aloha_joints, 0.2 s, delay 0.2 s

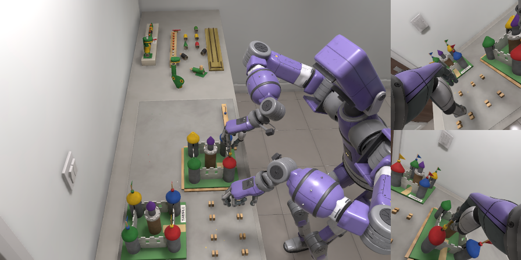R joints 141 36 -102 126 -119 94 -71, 502 -94 1043, 16 -2 -99, 93 -33 16, 0, tips 16 39 124, 24 51 126, 7 53 125, -10 41 61. L joints 135 53 -99 114 73 -63 50, 540 143 1019, 0 0 -100, -96 29 0, 63, tips 15 -8 124, 23 -86 125, 6 -86 125, -10 -40 66. Torso joints 398. Base. Camera 820 735 1976, -15 -70 -69, -97 23 -2
[2.348, 0.923, -1.733, 1.989, 1.267, -1.105, 0.874, 0.66, 0.015, -0.008, 0.124, 0.023, -0.086, 0.125, 0.006, -0.086, 0.125, -0.010, -0.040, 0.066, 2.453, 0.626, -1.772, 2.194, -2.085, 1.645, -1.239, 0.00, 0.016, 0.039, 0.124, 0.024, 0.051, 0.126, 0.007, 0.053, 0.125, -0.010, 0.041, 0.061, 0.398, 0.000, 0.000, 0.000]

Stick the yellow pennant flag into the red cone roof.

[2.348, 0.924, -1.733, 1.988, 1.268, -1.105, 0.873, 0.67, 0.015, -0.008, 0.124, 0.023, -0.086, 0.125, 0.006, -0.085, 0.125, -0.010, -0.040, 0.066, 2.427, 0.621, -1.790, 2.205, -2.117, 1.641, -1.214, 0.00, 0.016, 0.043, 0.123, 0.024, 0.049, 0.125, 0.006, 0.052, 0.124, -0.010, 0.041, 0.061, 0.398, 0.000, 0.000, 0.000]
